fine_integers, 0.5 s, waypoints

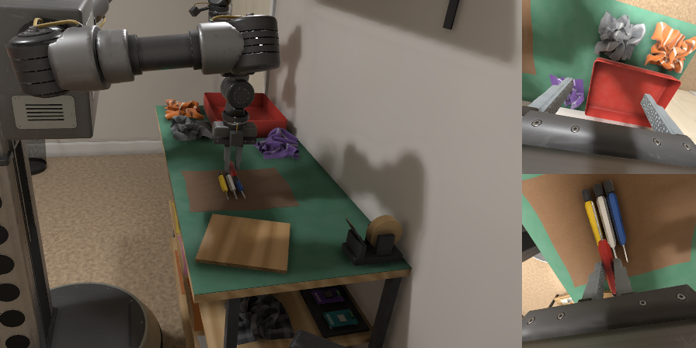R 472 -77 90, -1 0 -100, 100 -7 -1, 16. L 506 381 297, 0 0 -100, 0 100 0, 110. Base. Camera 212 -1134 608, 28 85 -44, 96 -27 8
47189,-7673,8958,-22967,-21361,48,1639,50608,38074,29693,6,-31416,-9,11000,0,0,0

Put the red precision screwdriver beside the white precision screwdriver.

49493,-4233,6344,-22432,-21947,11,0,50615,38089,29682,7,-31415,1,11000,0,0,1
